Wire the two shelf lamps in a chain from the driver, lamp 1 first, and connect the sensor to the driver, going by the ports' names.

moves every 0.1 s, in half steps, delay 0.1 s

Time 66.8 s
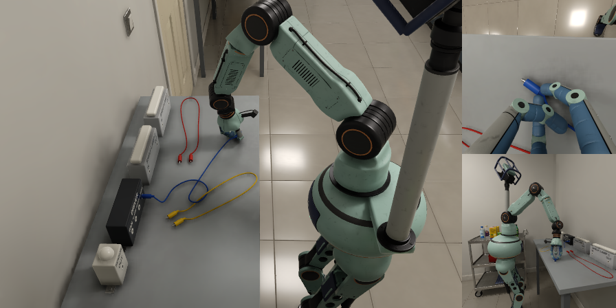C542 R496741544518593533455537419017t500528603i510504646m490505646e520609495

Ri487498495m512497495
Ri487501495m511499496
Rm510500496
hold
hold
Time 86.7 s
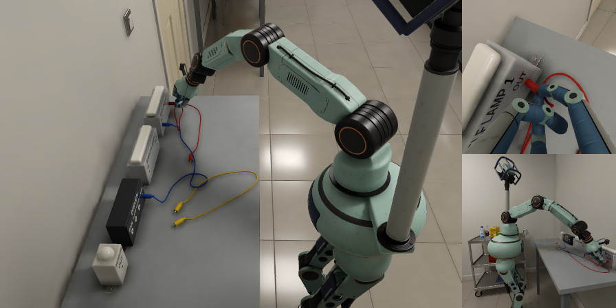C542 R437733589447580527583555501020t500528602i512505644m488505647e520638517

Ri506504500m495504500
Ri499500502m502500500
Ri495499502m505498500
Ri495499502
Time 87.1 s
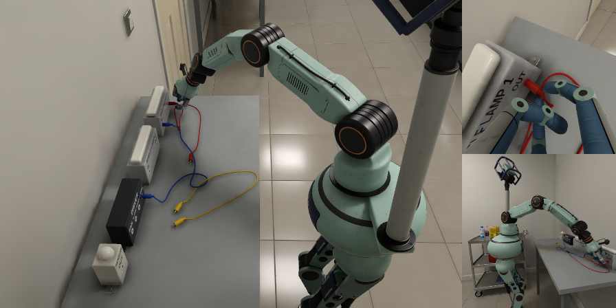C542 R437733589447580527583555501027t500528602i517508645m484509647e520638517

Ri496499501m503498500
hold
hold
hold
R521484488
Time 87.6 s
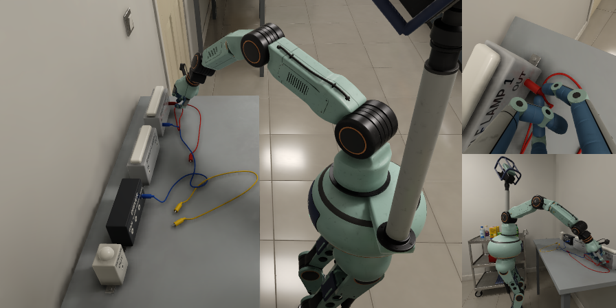C542 R437733589447580527583555501021t500528603i512507647m488507647e520638517

R541470472500498500500
R549464447499484498500
R547470424495468496500
R533480407493450493500
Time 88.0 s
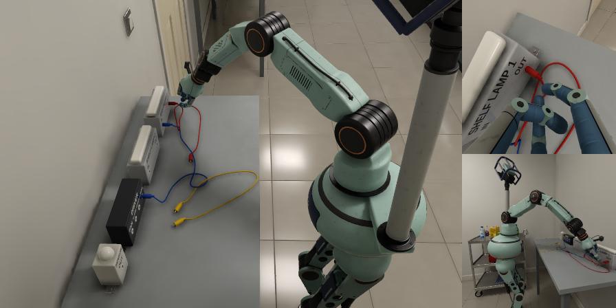C542 R445727581445581522583555507021t500528602i512507647m488507647e525622513

R521490396492438491500
R512498397492432488500
R506502403494430487500
R503502408494430487500
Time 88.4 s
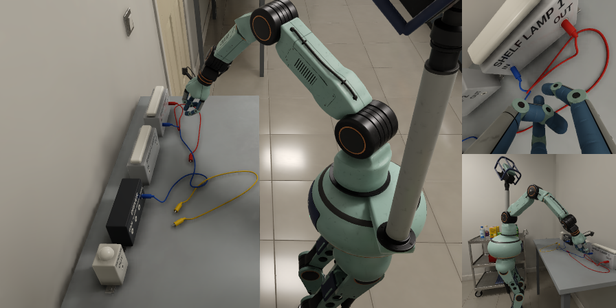C542 R449725561446584498578551537021t500528603i512507647m488507647e526618511

R502502411495430486500
R502504411498428487500
R502504411498428487500
R501504407500430486500
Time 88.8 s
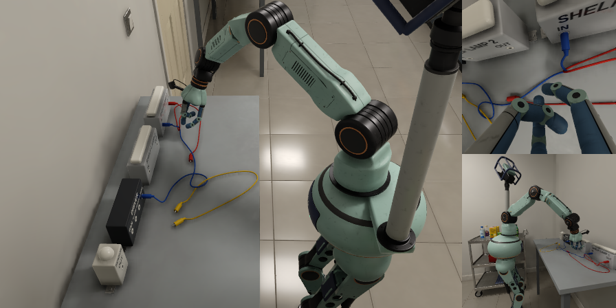C542 R450726538466589469549545575021t500528602i512507647m488507647e520620506

R502504404504432488500
R505512397505434489500
R504522396505440489500
R502534411504454492500
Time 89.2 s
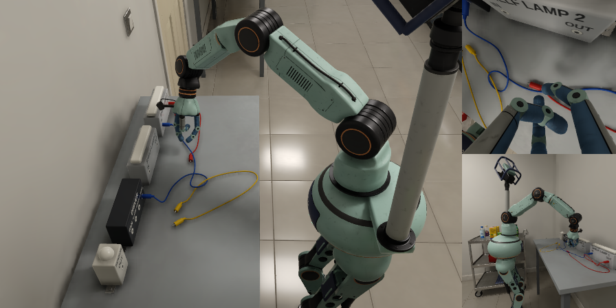C542 R451727520489592462516540590021t500528602i512507647m488507647e515620500

R501544434504470495500
R503546459501484497500
R502542479
R500532490
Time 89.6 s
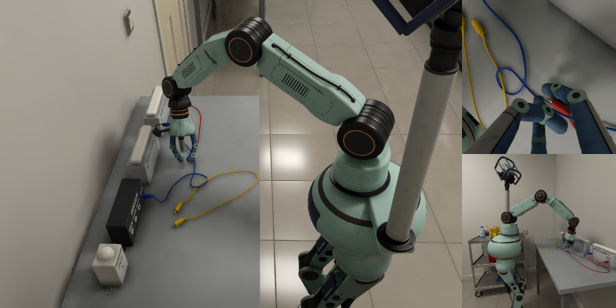C542 R452737504503593463494537593021t500528602i512507647m488507647e508624493

R501522497
R503514501
R504508502
R513504501m500501500
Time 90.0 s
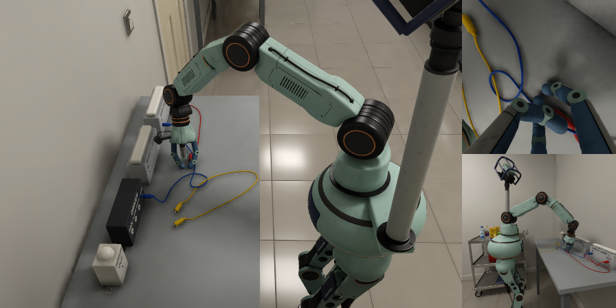C542 R452741503503593463494537592020t500528602i512506647m488506647e507626493

R523504501i500502500m499502500
R528502502i500504501m498504501
R531502503i500505502m496504502
R532502505i501506502m495505503
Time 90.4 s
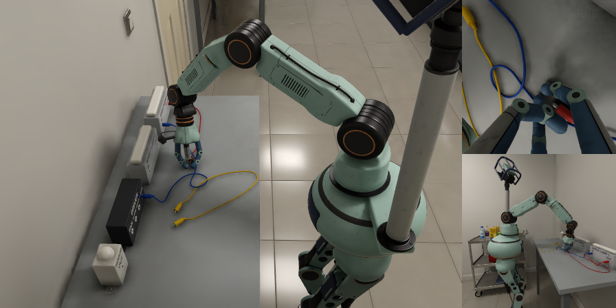C542 R456742503502593463494537593019t500528603i511505646m490506646e509624493

R533502509i501507502m493504503
R530504516
R525504522
R518504526
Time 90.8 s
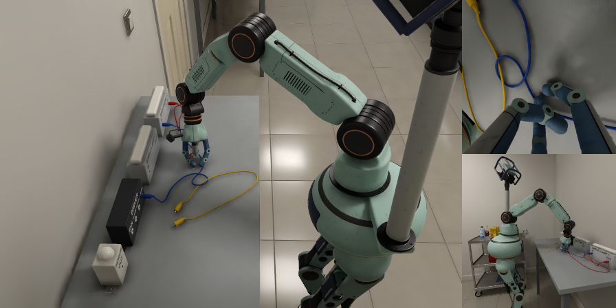C542 R463741505502593463494537593021t500528602i511507647m488508647e511620495

R512502528
R501490523
R492476520
R479468519i501495499m504497499
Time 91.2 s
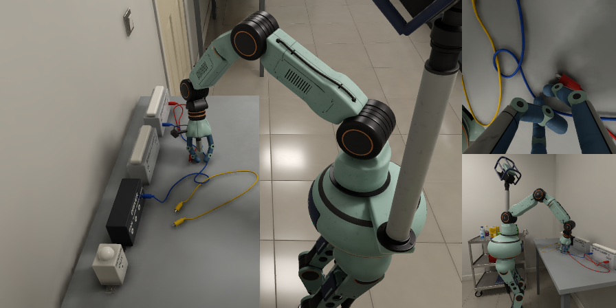C542 R465740511502593463494538592025t500528602i511511648m484509648e513621498

R471472522i500494499
R468488524
R466500528
R470510528
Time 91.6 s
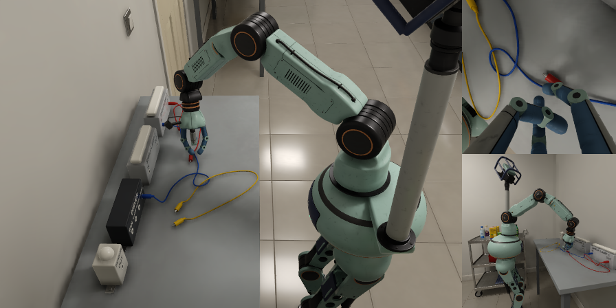C542 R460735515503593463494537593022t500528602i512507647m487507647e513622499

R478514525
R487510513
hold
R500502500
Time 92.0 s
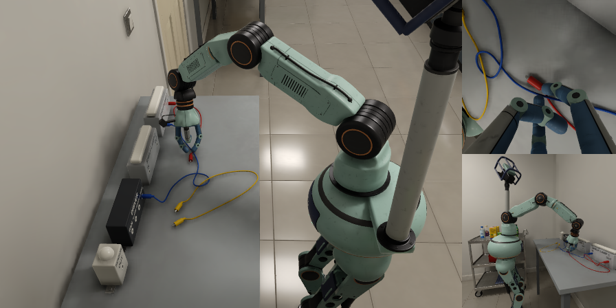C542 R455737520503593462494538592021t500528603i512506647m488507647e510629501

hold
Ri506504500m494504500
hold
hold
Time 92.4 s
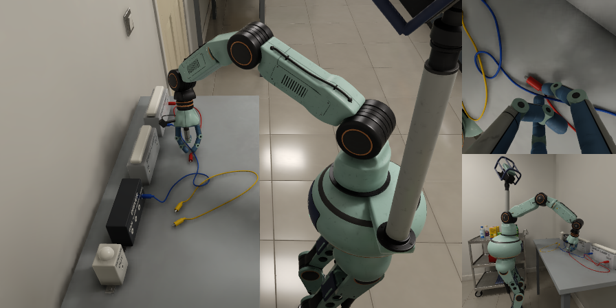C542 R455737520503593463494537593022t500528602i513507647m487507647e510629501

hold
hold
hold
hold
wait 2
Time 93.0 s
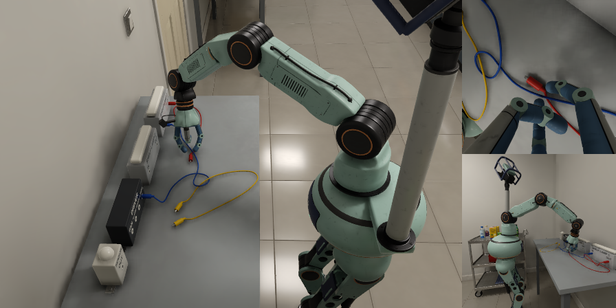C542 R455737520503593463494537593030t500528602i518510647m482510647e510629501

hold
hold
R501498487
R500496471500498500500
R500496454
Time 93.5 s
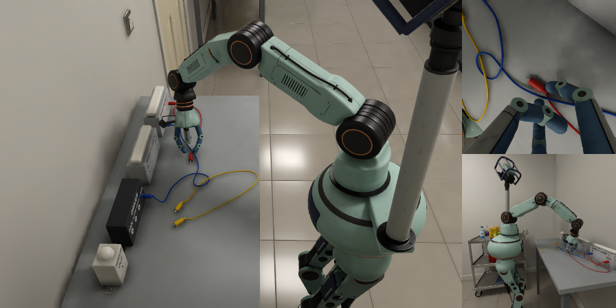C542 R455737517503593463493537592030t500528602i518510647m482511647e510628500

R500500447
R499506450
R501512458
R501520473
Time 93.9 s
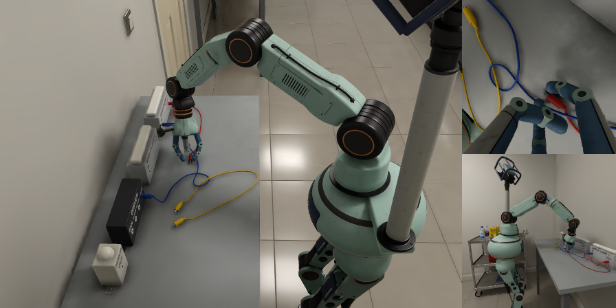C542 R455738507503593463493537593030t500528602i518510647m482511647e509624494

R501522487
R503516501
R505508507
R507506510i501502500m499502500
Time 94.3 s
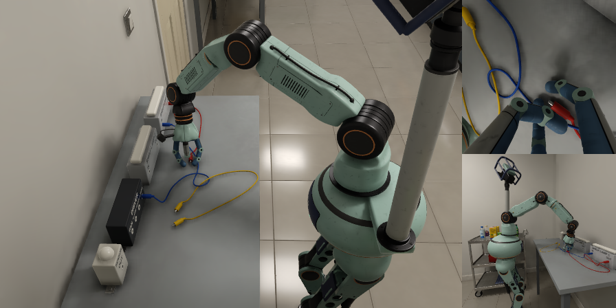C542 R455741506503593463493537593029t500528602i518509646m483509646e508625494

R506504515i501505500m497504500
R503504525i501508501m495507501
R500502532i502510502m493508502
R499502537i503510503m493509503
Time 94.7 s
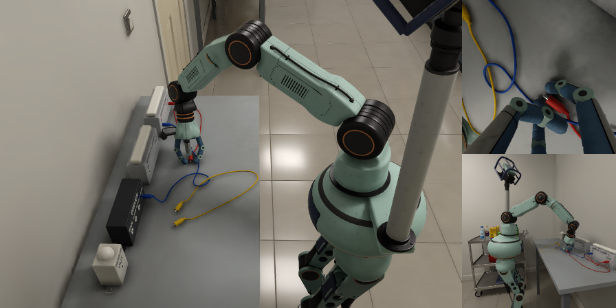C542 R456741510503593463493537592030t500528603i517511645m481511646e509627497

R499504537i505509504m494509504
R498506536
R497508531i502497501m503498500
R498512526i502495500m506497499
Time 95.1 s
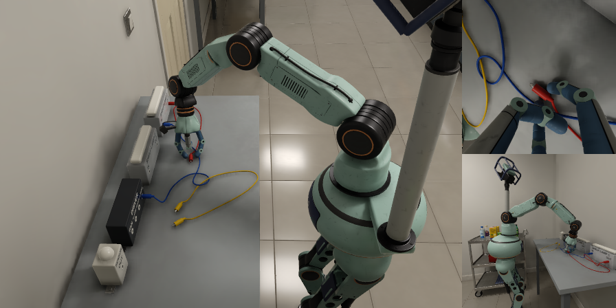C542 R455741517503593463493537592033t500528602i518513647m479512647e509629500

R500512517i502495500m508496499
R500508510i502500501m508501500
Ri501507502m504506501
Ri501514502m499512502
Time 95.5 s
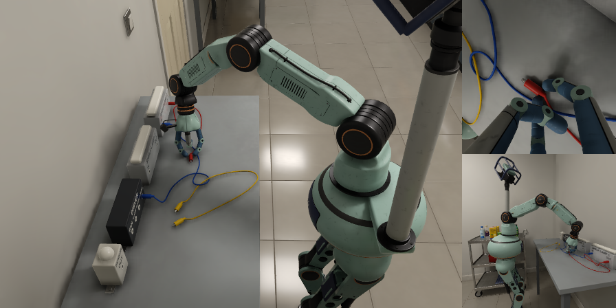C542 R455742520503593463493538592024t500528603i519504646m487505645e509632501

R498504501
Ri489498501m507495499
Ri484493496m515488494
Ri485493496
